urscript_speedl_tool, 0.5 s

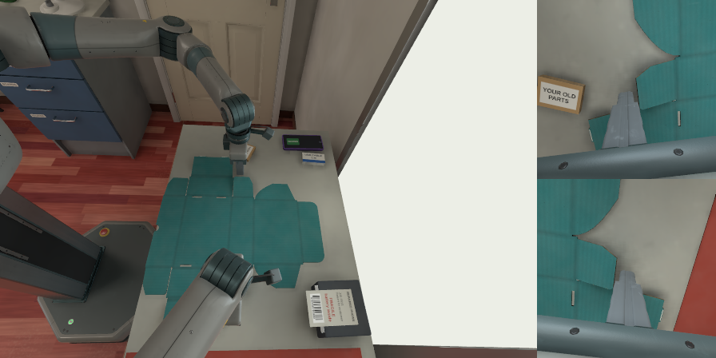R -35 679 90, 0 100 0, 2 0 -100, 0. L -43 677 483, 1 100 -1, 3 -1 -100, 0. Base. Camera 713, 7 83 56, 100 -8 0

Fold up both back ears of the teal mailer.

speedl(in_tool([-0.001, -0.069, -0.042, 0.45, 0.00, 0.00]), a=5) # right
rq_move(255) # right
speedl(in_tool([-0.001, 0.068, -0.041, -0.45, -0.01, 0.00]), a=5) # left
rq_move(255) # left
set_base([0.000, 0.000, 0.000])
